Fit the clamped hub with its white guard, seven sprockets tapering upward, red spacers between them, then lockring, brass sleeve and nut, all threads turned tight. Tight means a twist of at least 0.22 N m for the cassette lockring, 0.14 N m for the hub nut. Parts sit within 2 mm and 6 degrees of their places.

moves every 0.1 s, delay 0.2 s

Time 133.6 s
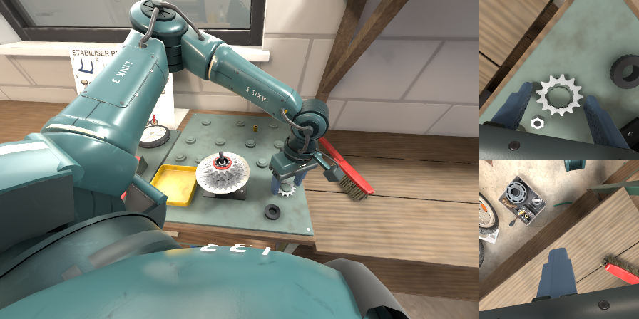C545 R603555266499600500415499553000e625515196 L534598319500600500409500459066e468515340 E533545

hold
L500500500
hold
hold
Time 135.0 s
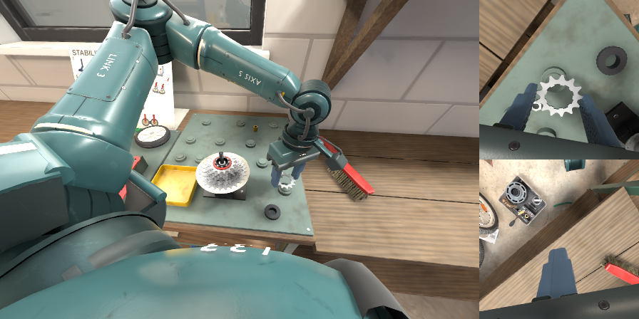C545 R603555266499600500415499553000e625515196 L531587319500600500409500459055e461511339 E533545

L463460499e456490490
L460463499e455496489
L456468499e453501488
L454473499e452506487
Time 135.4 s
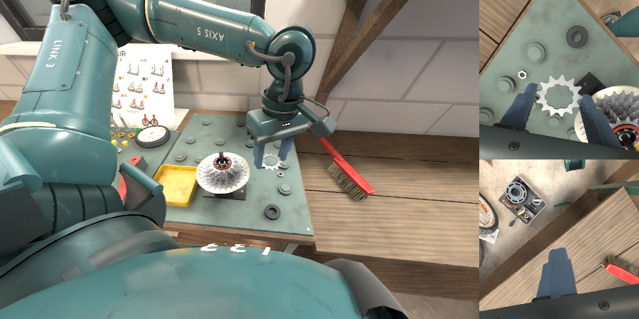C545 R603555267499600500415499553000e625515196 L518569318501600500409501459055e444505335 E533545

L456483499e456512488
L462493500e463516490
L474504500e475515494
L485510500e486511497
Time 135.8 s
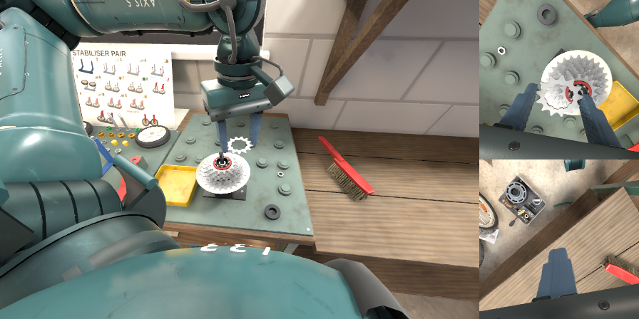C545 R603555267499600500415499553000e625515196 L499558318501600500409501459055e425507330 E533545

L494509500
hold
hold
hold
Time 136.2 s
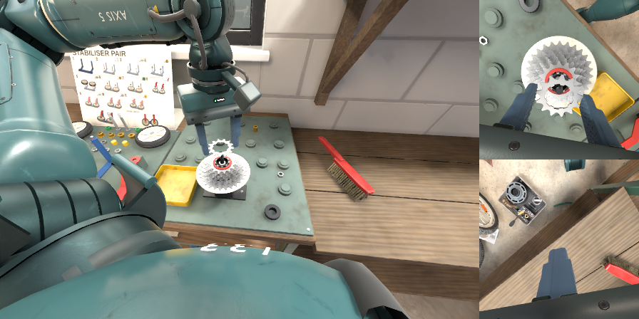C545 R603555266499600500415499553000e625515196 L492560318500600500409500459055e417512328 E533545

L500507500
L500513500
L500517500
L500518500
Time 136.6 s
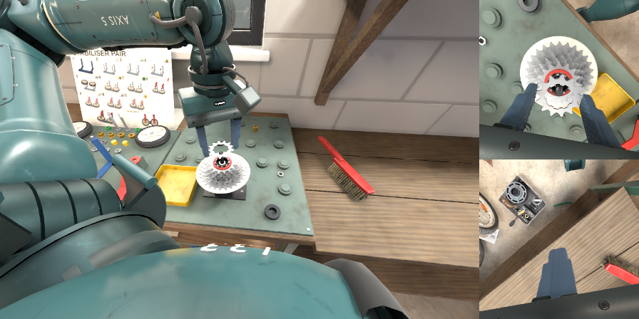C545 R603555267499600500415499553000e625515196 L491562318500600500409500459055e417512328 E533545

L500516500
L500511500
L500505500
hold
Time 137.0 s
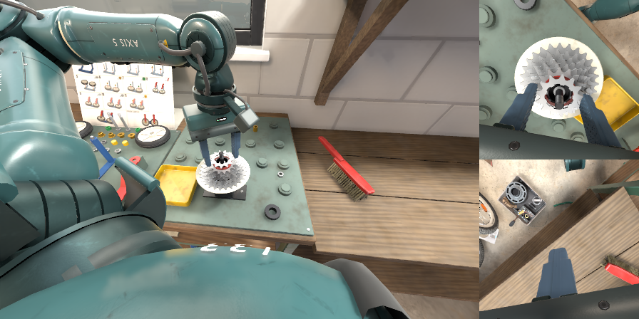C545 R603555266499600500415499553000e625515196 L492569318500600500409500459055e417515329 E533545

hold
L500500500
L500501500
L500502501
L500503501
L500503500
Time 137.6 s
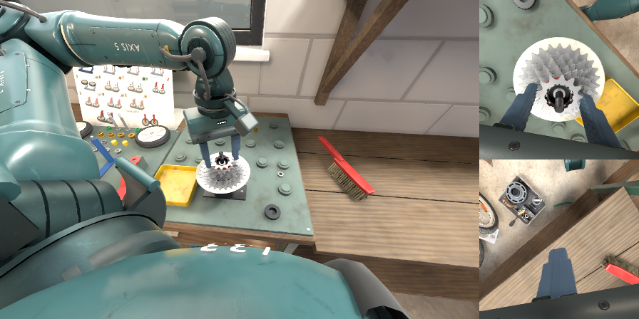C545 R603555266499600500415499553000e625515196 L492570318500600500409500459055e417516329 E533545

L500500500
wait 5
L500501498
hold
hold
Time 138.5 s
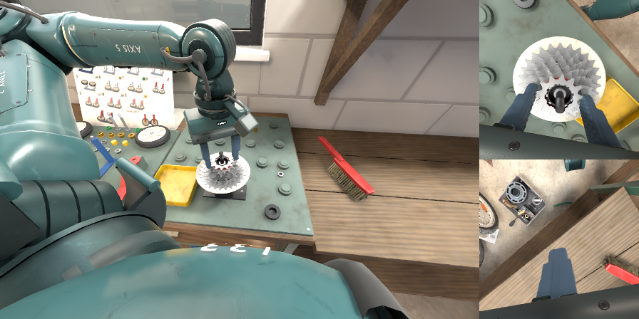C545 R603555266499600500415499553000e625515196 L492570318500600500409500459055e417516330 E533545

hold
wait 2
L500501500
hold
hold
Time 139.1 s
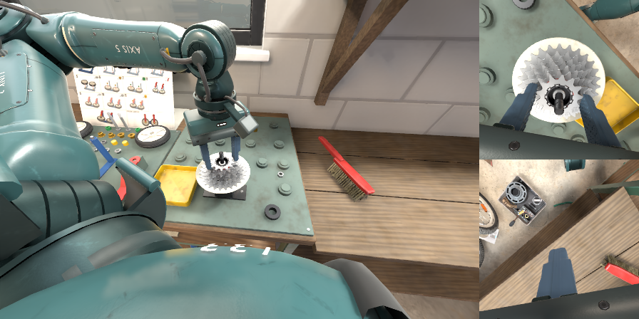C545 R603555266499600500415499553000e625515196 L492570318500600500409500459055e417516330 E533545

hold
L500500500500500500510
L500500500500500500508
L500499500
L500496500
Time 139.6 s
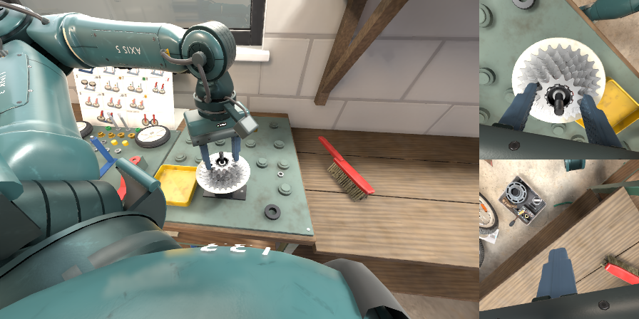C545 R603555266499600500415499553000e625515196 L492571318500600500409500459061e417516330 E533545

L500487500
L500479500500500500487
L501475499500499500500
L504477498500498500500
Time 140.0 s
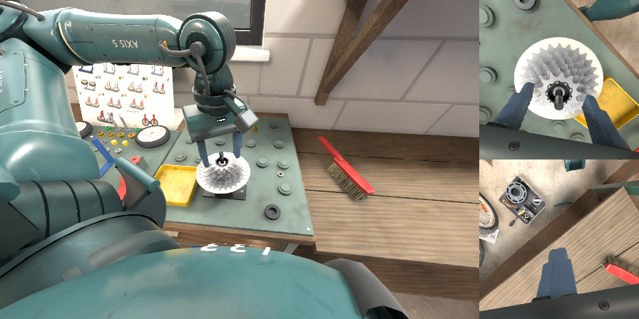C545 R603555266499600500415499553000e625515196 L492567318500600500409500459059e417516329 E533545

L511486494500494500500
L519497490500488500500e521481502
L527511486500476500500e530478504
L532521484500465500500e539478505
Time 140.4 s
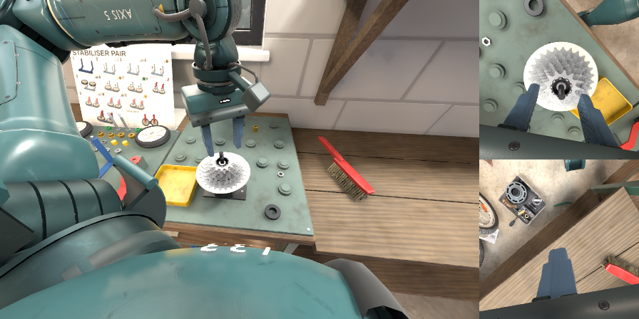C545 R603555266499600500415499553000e625515196 L495559316500600500411500454050e420511329 E533545

L534530482500459500500e544481506
L533534482500457499500e547483504
L531537483500456499500e548486503
L529538484500457499500e549490501
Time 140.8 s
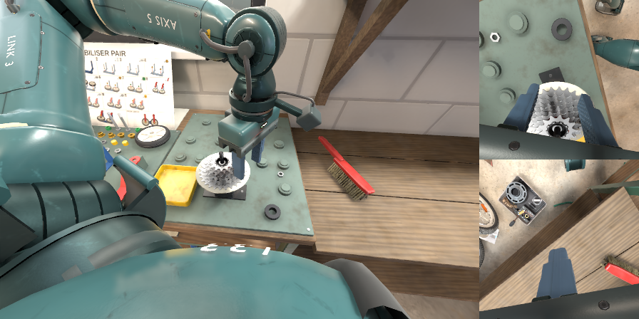C545 R603555266499600500415499553000e625514196 L508569309499600500445500416050e435502331 E533545

L526538486500464499500e548496500
L522536488500473499500e543500500
L516529492500485499500
L509521495
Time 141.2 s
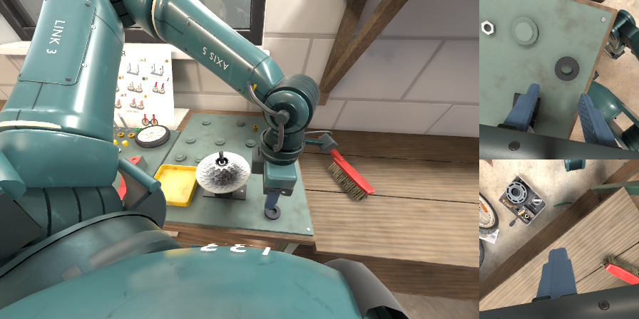C545 R603555266499600500415499553000e625515196 L519584303499600500498500400050e456498332 E533545

L504511498500499499500
hold
hold
hold
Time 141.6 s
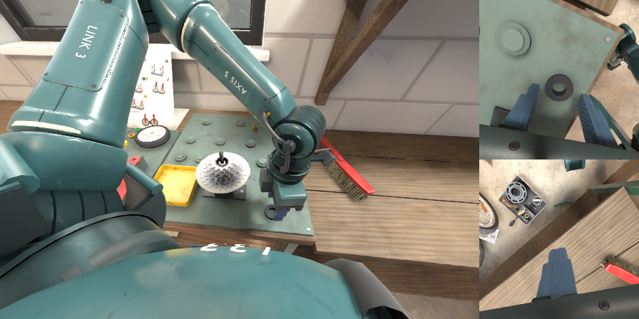C545 R603555267499600500415499553000e625515196 L523592301500600500507500400050e466499332 E533545

L499505500
L498511500
L498515499
L499514499
L500509500
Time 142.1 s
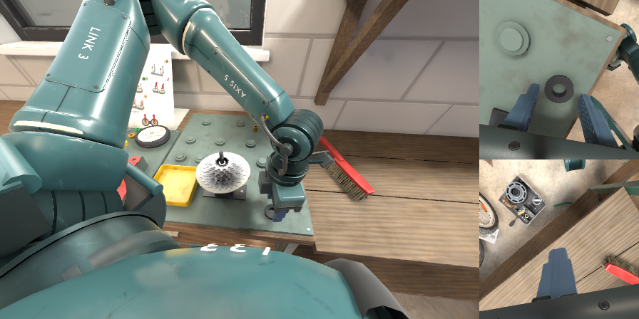C545 R603555266499600500415499553000e625515196 L523594301500600500507500400050e467500333 E533545

L500504501
hold
L500501500
L500500500500500500478
